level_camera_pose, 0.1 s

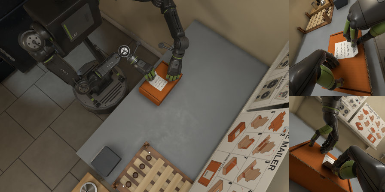R 78 1078 487, 43 85 -32, 70 -53 -47, 0, tips 15 39 125, 21 50 126, 4 50 126, -12 47 122, -28 49 109. L 180 1090 515, -3 99 13, 17 -13 98, 40, tips 15 -19 125, 21 -74 125, 4 -73 124, -13 -75 122, -27 -78 109. Base. Camera 1982, 3 95 32, 100 -3 0
R520769372543585468570447453000t500500500i500500500m500500500r500500500l500500500 L545773379497599513517487598040t500500500i500500500m500500500r500500500l500500500 B500500500

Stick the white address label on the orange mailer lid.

R520768372543585468570447453000t501512495i499493498m500497499r500499499 L545775380497599516516485597044t499500500i500498501m499495502
